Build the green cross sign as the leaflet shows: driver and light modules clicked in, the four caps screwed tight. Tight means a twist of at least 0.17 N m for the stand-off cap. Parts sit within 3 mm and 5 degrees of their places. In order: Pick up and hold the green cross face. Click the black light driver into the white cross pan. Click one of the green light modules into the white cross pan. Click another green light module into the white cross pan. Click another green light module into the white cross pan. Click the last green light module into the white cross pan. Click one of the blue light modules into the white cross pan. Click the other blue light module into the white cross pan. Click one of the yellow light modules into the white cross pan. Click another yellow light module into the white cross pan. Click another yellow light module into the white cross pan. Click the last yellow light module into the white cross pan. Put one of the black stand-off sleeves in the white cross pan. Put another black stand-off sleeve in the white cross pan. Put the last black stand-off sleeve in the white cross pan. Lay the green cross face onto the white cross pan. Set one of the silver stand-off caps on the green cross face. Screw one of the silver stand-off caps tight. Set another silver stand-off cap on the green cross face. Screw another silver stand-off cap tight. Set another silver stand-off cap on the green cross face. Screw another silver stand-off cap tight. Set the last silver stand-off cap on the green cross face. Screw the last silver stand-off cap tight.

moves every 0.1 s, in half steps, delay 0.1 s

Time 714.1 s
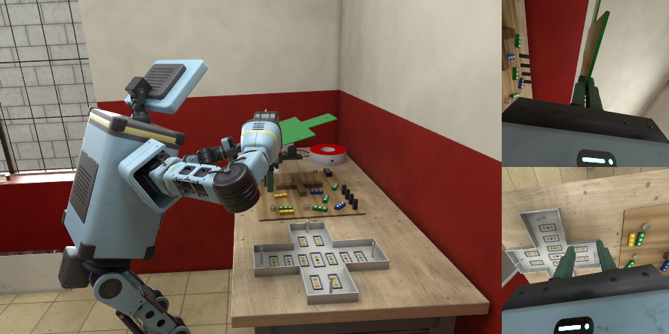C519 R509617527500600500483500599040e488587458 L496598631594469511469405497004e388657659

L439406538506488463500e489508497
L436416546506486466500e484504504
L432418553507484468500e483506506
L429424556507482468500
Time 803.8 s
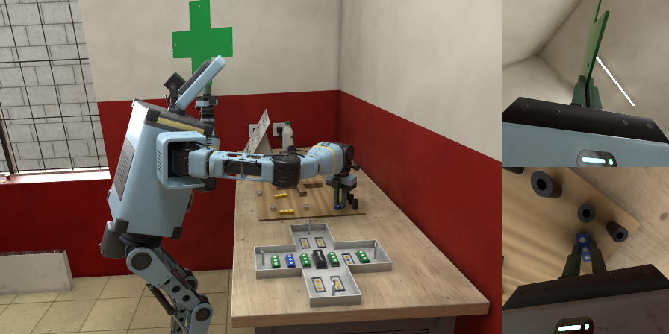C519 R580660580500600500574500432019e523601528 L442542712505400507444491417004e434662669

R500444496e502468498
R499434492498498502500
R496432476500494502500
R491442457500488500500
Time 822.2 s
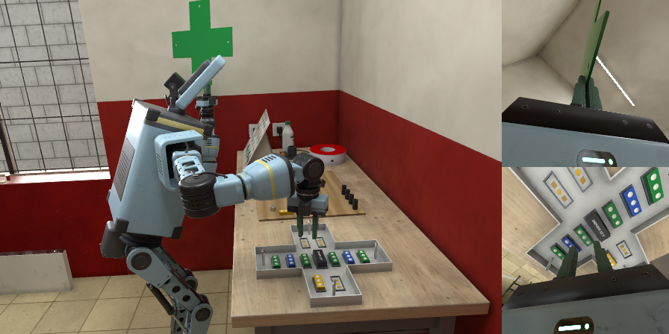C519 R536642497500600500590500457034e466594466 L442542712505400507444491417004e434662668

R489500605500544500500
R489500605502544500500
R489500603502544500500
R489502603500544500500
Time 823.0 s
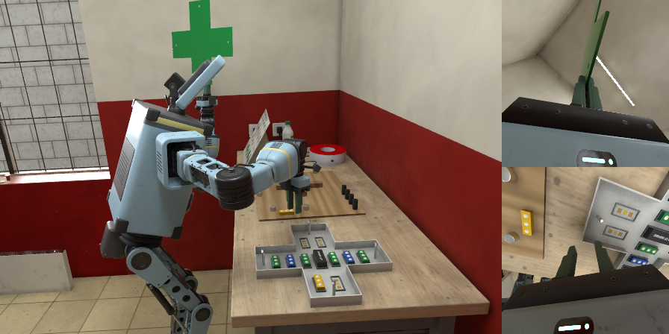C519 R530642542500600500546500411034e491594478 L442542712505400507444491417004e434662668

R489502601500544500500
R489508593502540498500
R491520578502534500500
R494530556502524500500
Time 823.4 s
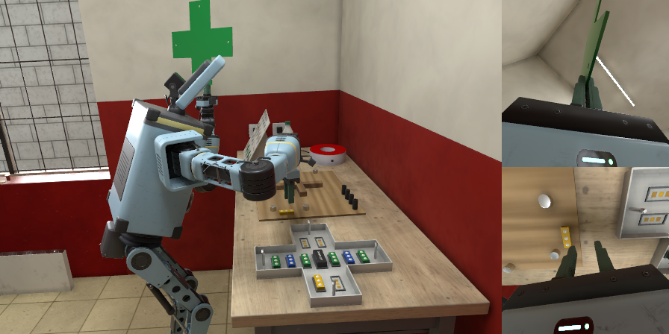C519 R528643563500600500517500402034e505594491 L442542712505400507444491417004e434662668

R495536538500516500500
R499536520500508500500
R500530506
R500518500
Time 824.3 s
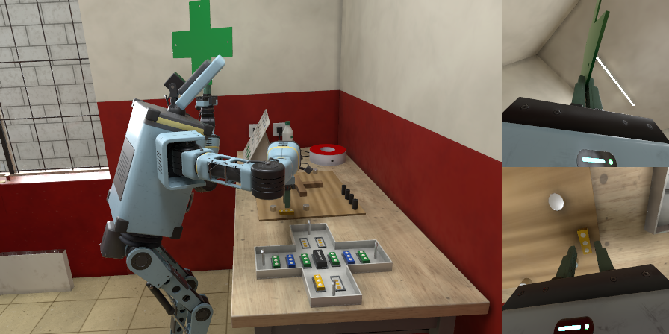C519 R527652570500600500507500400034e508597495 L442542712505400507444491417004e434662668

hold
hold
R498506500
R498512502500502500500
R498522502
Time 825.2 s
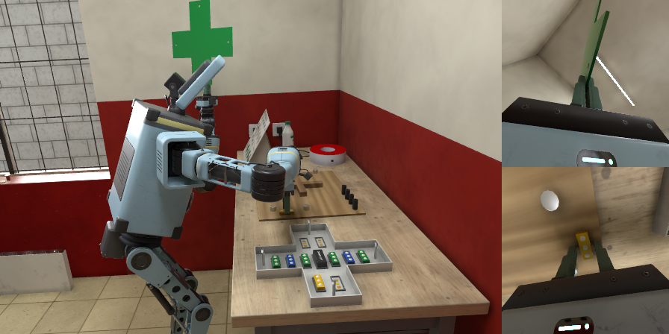C519 R526659571500600500506500400034e508599496 L442542712505400507444491417004e434662668

hold
hold
R500498500500500500466
hold
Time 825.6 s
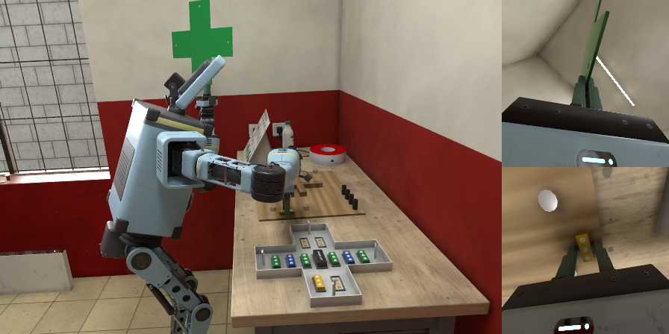C519 R526660571500600500506500400024e508599496 L442542712505400507444491417004e434662668

hold
R500500498
hold
hold
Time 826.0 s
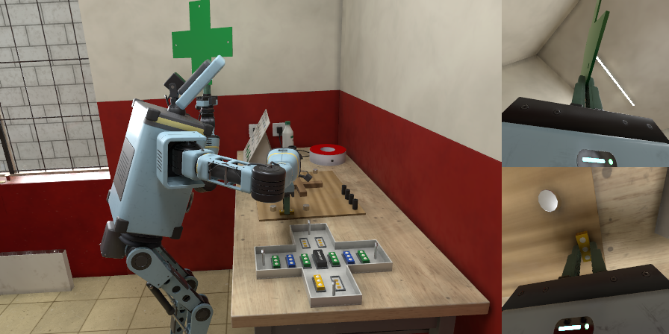C519 R526660571500600500506500400019e508599495 L442542712505400507444491417004e434662668

hold
R500484500
R500466500
R500444498500498500500e500476500
R501432492500494500500e496472494
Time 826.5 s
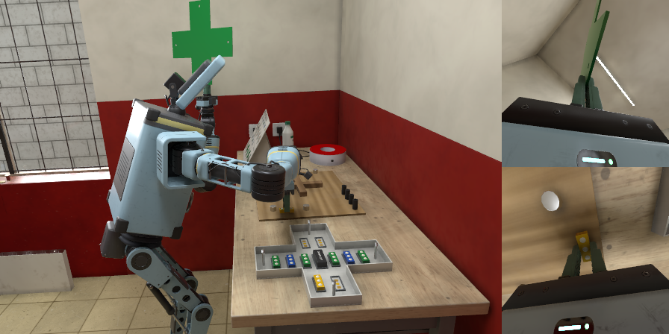C519 R526655571500600500506500400019e508597495 L442542712505400507444491417004e434662668

R503432480500482500500e489476485
R507444464500470500500
R512462447500456500500
R513482431500444502500
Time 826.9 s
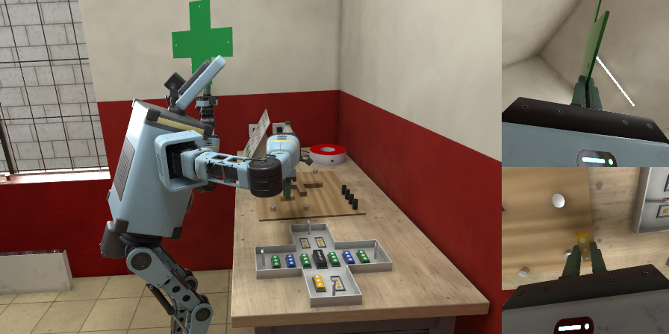C519 R528641565500600500523500403019e504593490 L442542712505400507444491417004e434662669

R513492423498436502500
R516498419498432500500
R518500417500430500500
R516500417500430500500
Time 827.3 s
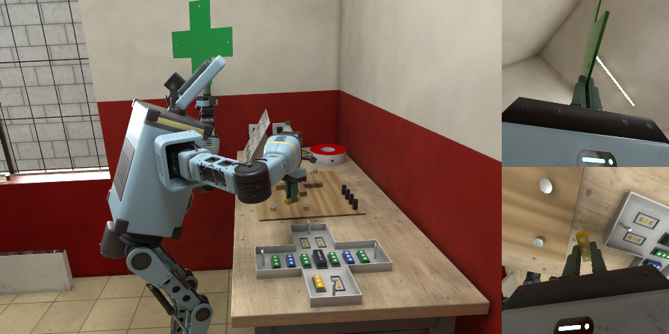C519 R531640548500600500565500424019e493594480 L442542712505400507444491417004e434662669

R516500417500428500500
R516500419498428500500
R516504421498432500500
R513510427500436502500
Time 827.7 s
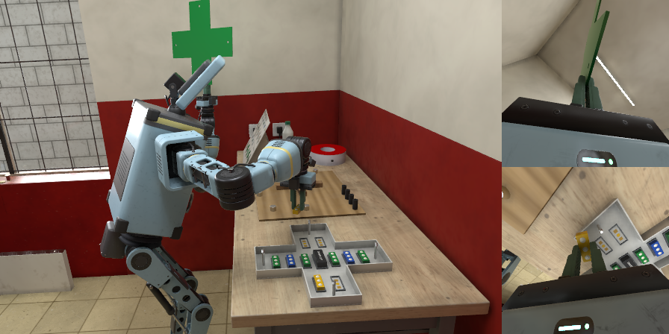C519 R535640531500600500595500467019e482594473 L441542712505400507444491417004e434662669

R512524441500448502500
R509538457500462500500
R506550472498476498500
R503556486500488498500
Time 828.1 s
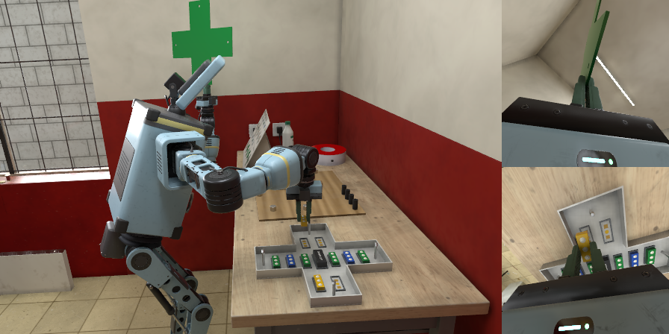C519 R537646519500600500600500501019e477594470 L442542712505400507444491417004e434662669

R500548496500496500500
R500534500
R500518500
R500506500
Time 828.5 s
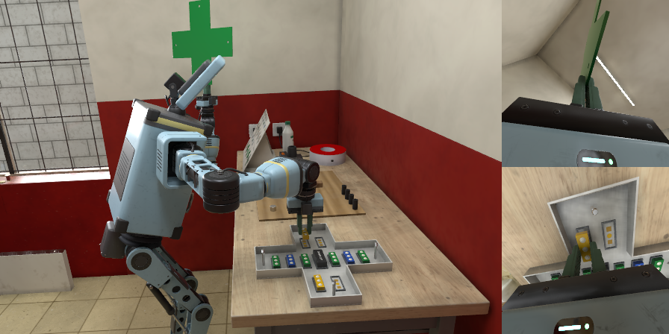C519 R537655518500600500600500505019e477594470 L442542712505400507444491417004e434662669

hold
hold
hold
R500512500
R500524500
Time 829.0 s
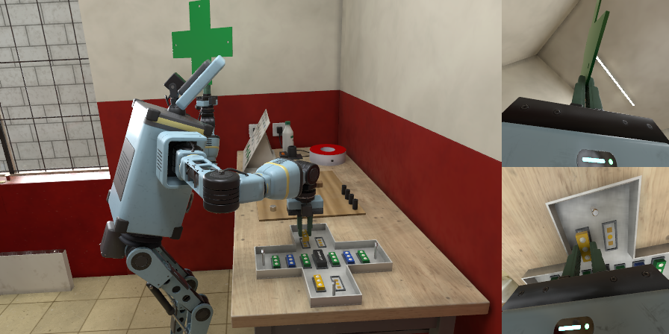C519 R537656518500600500600500505019e477594470 L442542712505400507444491417004e434662669

R500522498
R500514496
R500510494
R498510494
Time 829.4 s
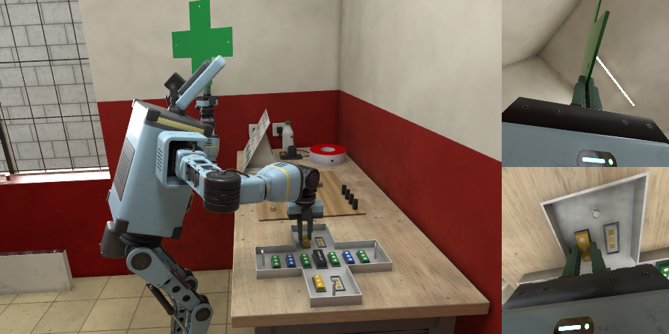C519 R538660517500600500600500505019e477594470 L442542712505400507444491417004e434662669

R498524498
R500534502
R500536502
R500536500
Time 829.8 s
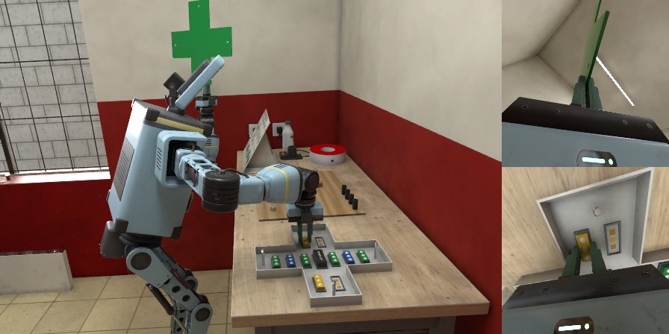C519 R537661517501600500600499504019e477594470 L441542712505400507444491417004e434662668

hold
hold
R498516500
R498498500
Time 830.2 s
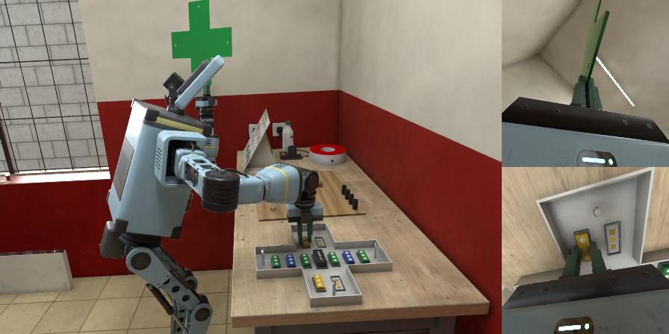C519 R537661517501600500600499504019e477594470 L441542713505400508444491417004e434662668

R498494500
hold
hold
hold
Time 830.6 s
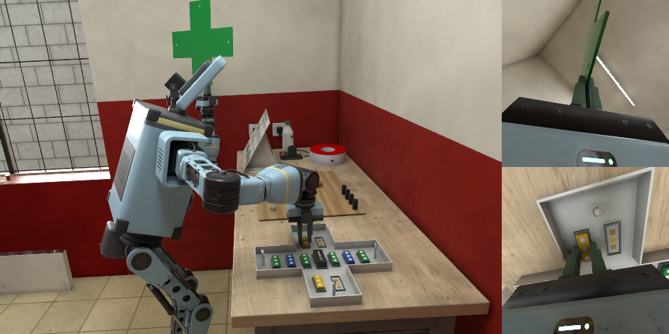C519 R537661517500600500600500505019e477594470 L442542712505400507444491417004e434662669

R500494502500500502510
R500494502500500502509
hold
hold
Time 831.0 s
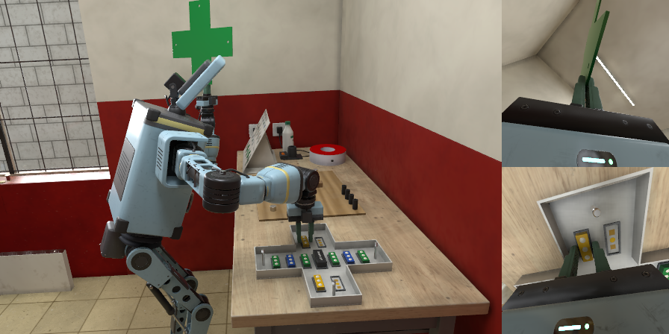C519 R537660517500600500600500505028e477594470 L441541712505400507444491417004e434662669

R500502498500500500500
hold
hold
hold
R500482500
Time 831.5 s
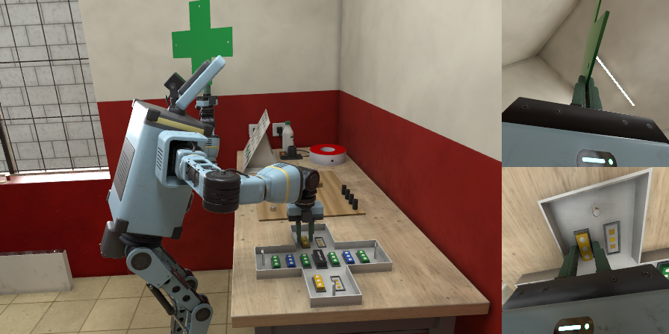C519 R537660517500600500600500505028e477594470 L442542712505400507444491417004e434662669

R500462500
R498440500
R498428500
R500434500
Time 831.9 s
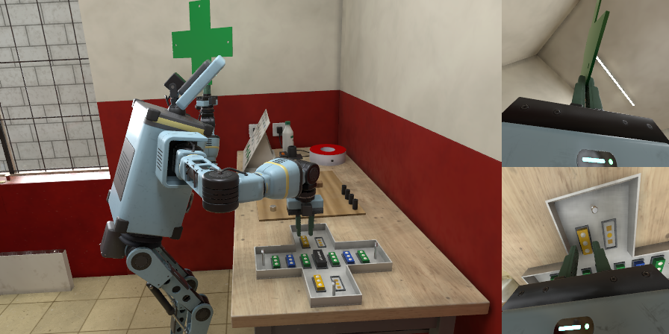C519 R537651517500600500600500505028e476593469 L442542712505400507444491417004e434662669

R500452500
R500474500
hold
hold
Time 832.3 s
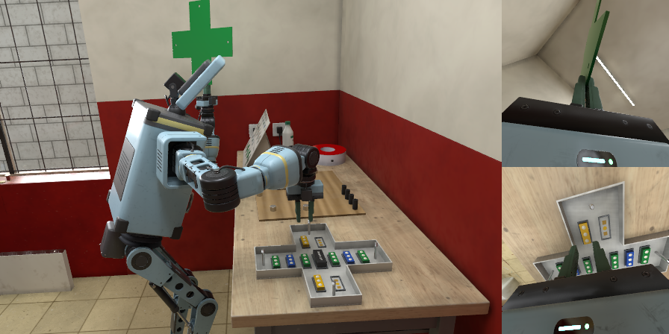C519 R537642517500600500600500505028e476593470 L442542712505400507444491417004e434662669

hold
B500499505
B501494518
B501488536
B502483551
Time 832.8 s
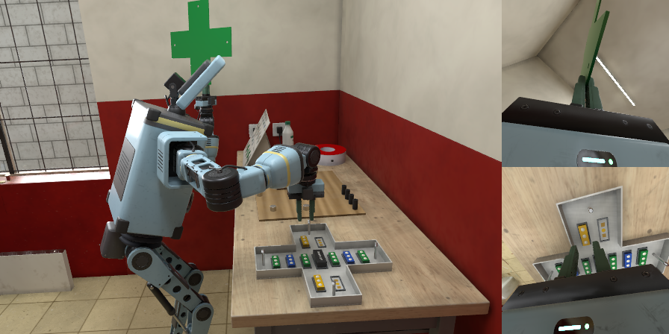C519 R540642521500600500600500508028e484593472 L438542713505400508447491415004e431662668

B502480560
B502479562
B502481556
B502485543
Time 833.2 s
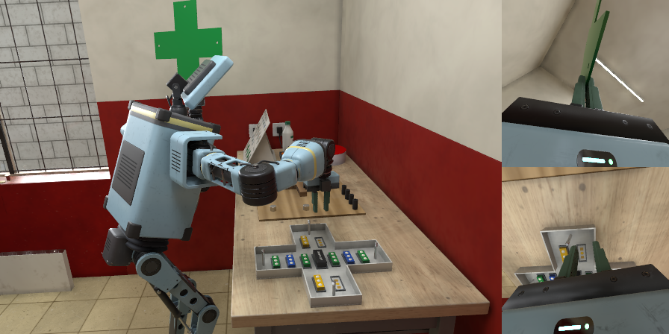C519 R557642539500600500597500526028e510593481 L422542710504400508463491407004e423662665

B501491526
hold
hold
hold
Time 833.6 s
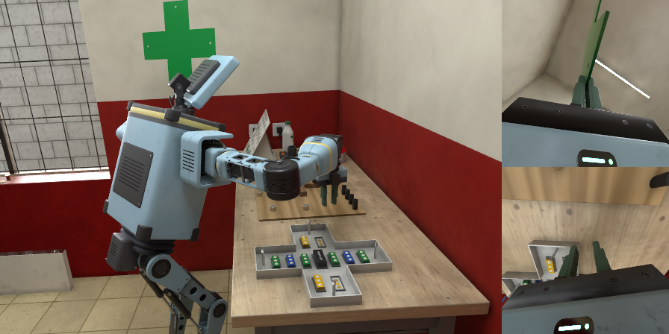C519 R562642547500600500595500532028e517593485 L416542708503400508469491405004e421662664

hold
hold
hold
hold
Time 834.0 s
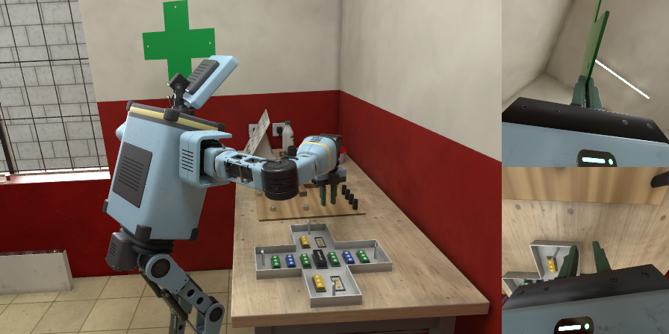C519 R562642547500600500595500532028e516593484 L416542708503400508469491405004e421662664

R492498516500490500500
R487498536500480500500
R479500558500468500500
R470500576500456500500
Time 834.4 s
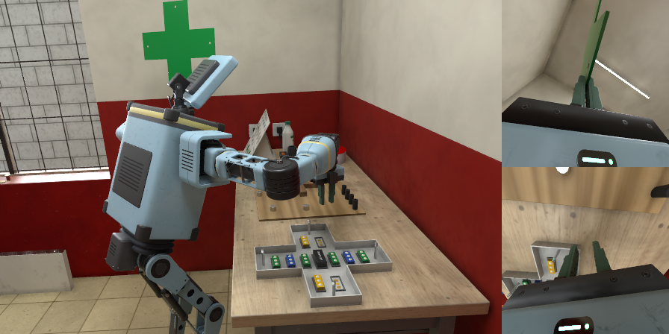C519 R560642552500600500591500541028e520593488 L416542708503400508469491405004e421662664

R463500591500446500500
R461500601500442500503
R460500605500440500500
R460500605500440500503
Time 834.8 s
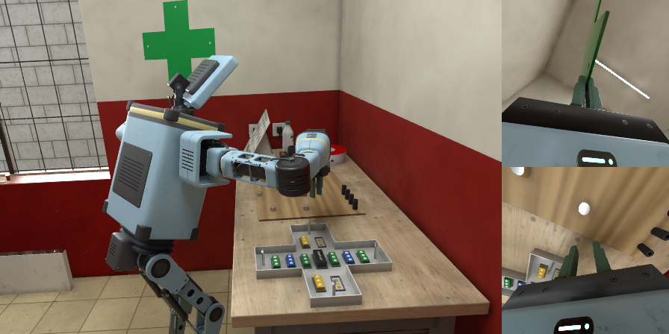C519 R552642572500600500567500574031e531596501 L416542708503400509469491405004e421662664

R460500605499440502500e551506587
R458500604499440502500
R458500604500442500500
R460502605502442501500
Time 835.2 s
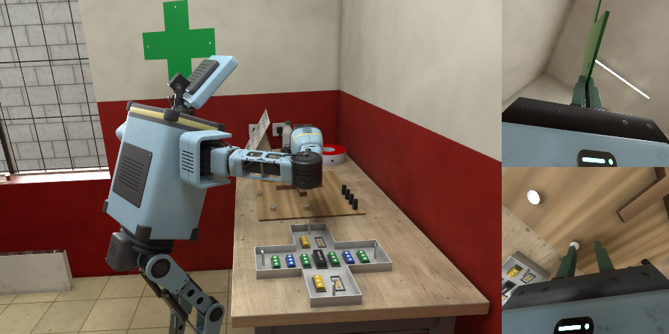C519 R542642595500600499527501596034e541598521 L416542708503400509469491405004e421662664

R460500605502440501500
R460500605500440500500
R458500604500440500500e511498610
R458500604500440500500
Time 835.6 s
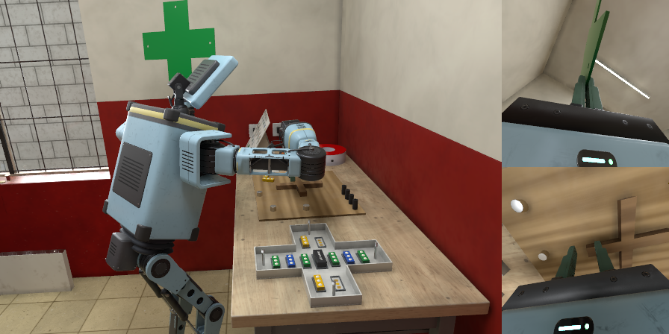C519 R533642618500600499483501598034e545599546 L416542708503400508469491405004e421662664

R460498605502440501500
R458500604502440501500
R459500602500442500500
R458500604500440500500
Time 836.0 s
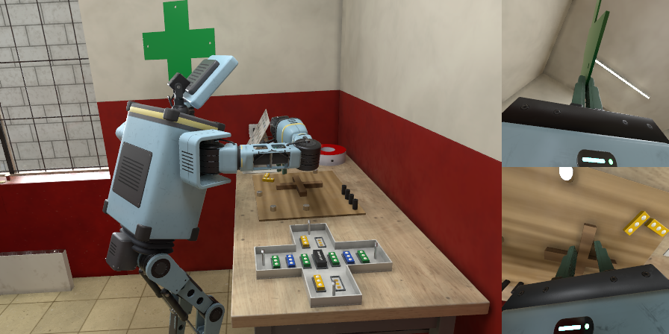C519 R524642640500600500441500581034e543599569 L416542708503400509469491405004e421662664

R460500605502440501500
R461500603502442501500
R463506595500444500500
R465514585501450498500
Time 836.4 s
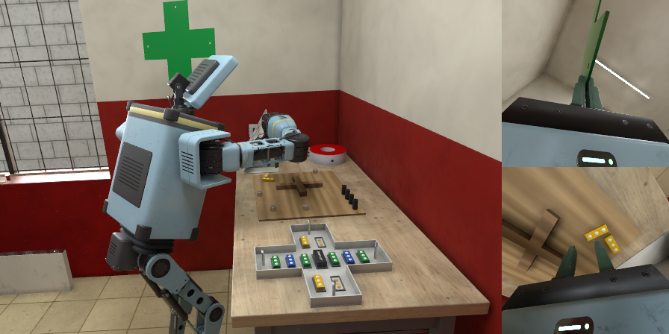C519 R515642663500600499412500548034e533598591 L416542708503400509469491405004e421662664

R474526567503462499500
R484536545502474501500
R492538523502486501500
R497530508502494501500
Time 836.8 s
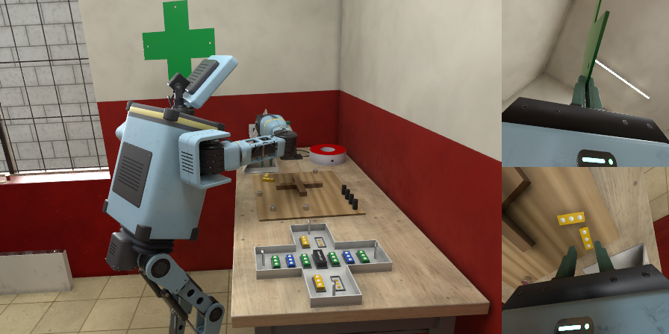C519 R510648676500600500403500524034e527600601 L416542708503400509469491405004e421662664

R502518501
hold
R500500500
hold
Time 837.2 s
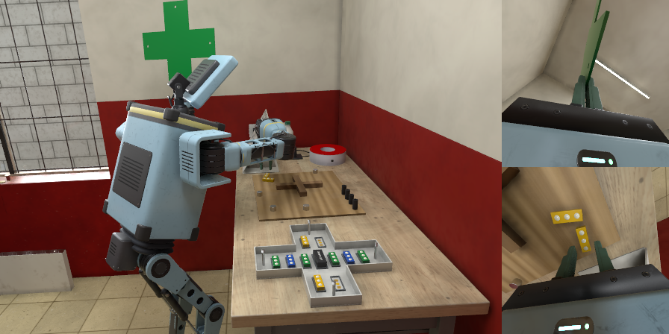C519 R510651676500600500403500522034e527601600 L416542708503400508469491405004e421662664

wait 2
R501508498
R503516497
R503528497
R503534497
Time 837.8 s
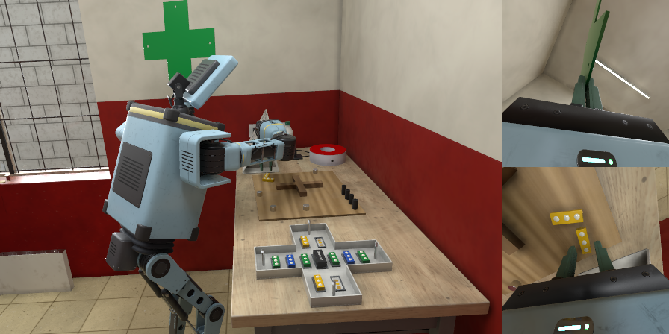C519 R510655676500600501403500522034e527603600 L416542708503400508469491405004e421662664

R501532498498500499500
R500524500
hold
hold
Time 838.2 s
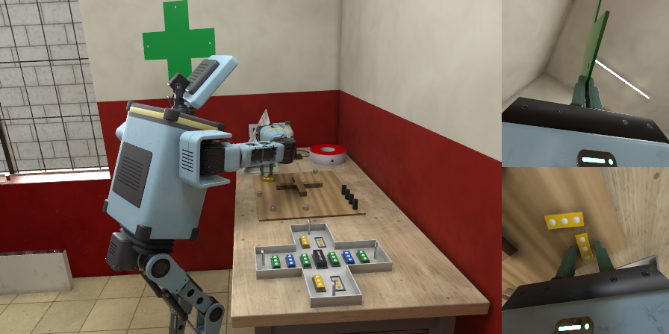C519 R510660676500600500403500522034e526605600 L416542708503400509469491405004e421662664

hold
R500500500500500500466
hold
hold
hold
